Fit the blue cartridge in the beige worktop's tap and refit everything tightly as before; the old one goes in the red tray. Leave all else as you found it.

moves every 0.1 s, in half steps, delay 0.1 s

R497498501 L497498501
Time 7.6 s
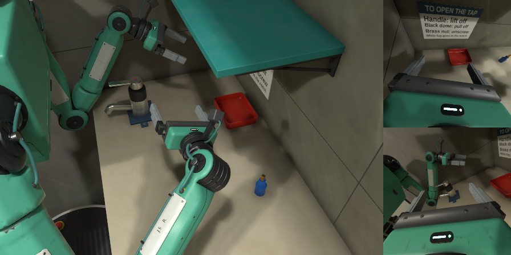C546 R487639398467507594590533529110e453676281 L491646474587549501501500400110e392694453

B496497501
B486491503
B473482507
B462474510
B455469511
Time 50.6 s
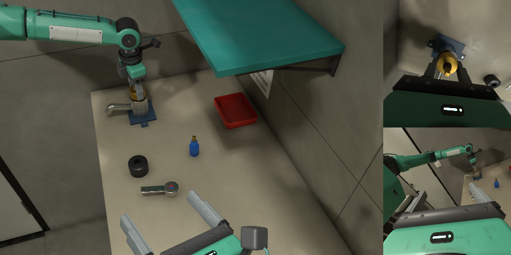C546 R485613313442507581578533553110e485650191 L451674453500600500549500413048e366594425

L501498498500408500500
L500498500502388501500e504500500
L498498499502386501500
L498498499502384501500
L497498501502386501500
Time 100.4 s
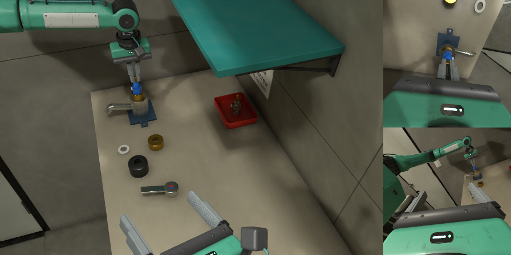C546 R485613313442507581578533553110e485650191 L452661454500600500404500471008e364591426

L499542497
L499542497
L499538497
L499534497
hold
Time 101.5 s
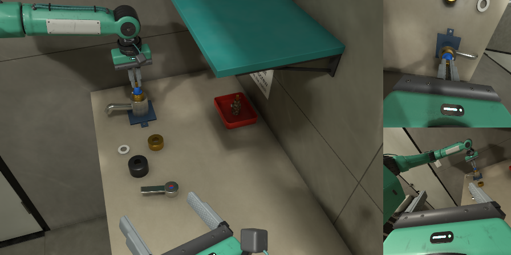C546 R485613313442507581578533553110e485651192 L452666454500600500404500471008e366594425

L499496497
L499494497
hold
hold
L499494497501500498522
hold
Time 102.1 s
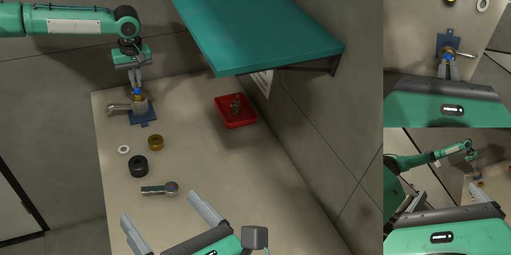C546 R485613313442507581578533553110e485651191 L452666454499600500404500471008e365593425

L499494497
hold
L499494497
L499486497
L499474497
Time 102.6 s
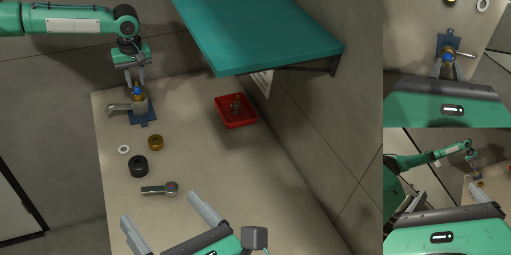C546 R485613313442507581578533553110e485650191 L452665454500600500404500471030e364593425

L499466497
L499460491
L497454481500498500500
L493464465500498500526
L487486443500496500500
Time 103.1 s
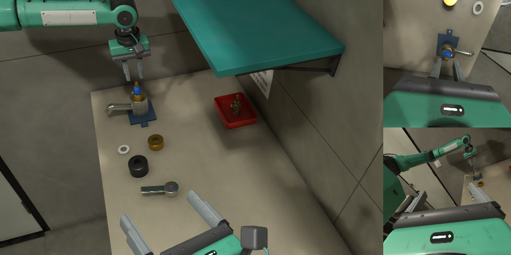C546 R485613313442507581578533553110e485651191 L452656452500600500404500471030e362590426

L482514421500494500500e477498499
L480536412500494500500
L480552407500494500500
L481562408500494500500
L481570414500492500500
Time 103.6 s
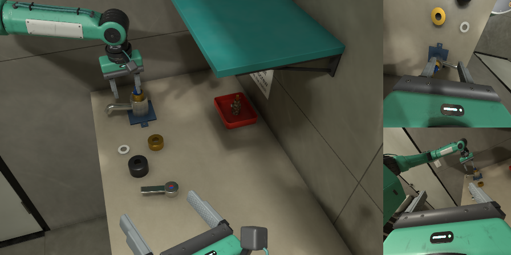C546 R485613313442507581578533553110e485651191 L448661433500600501406500466056e356591425

L482576421498492499500
L485578431498494499500
L487578443500496500500
L491570459500496500500
L495558476e518522494
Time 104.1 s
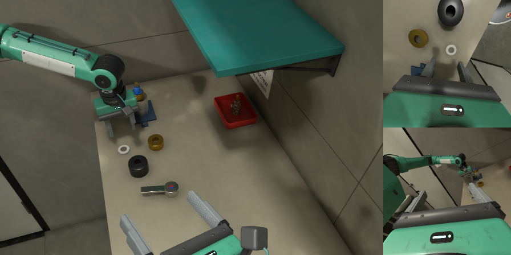C546 R485613313442507581578533553110e485651191 L444681414500600500408500461056e355599423

L496538488
hold
L498500499
hold
hold
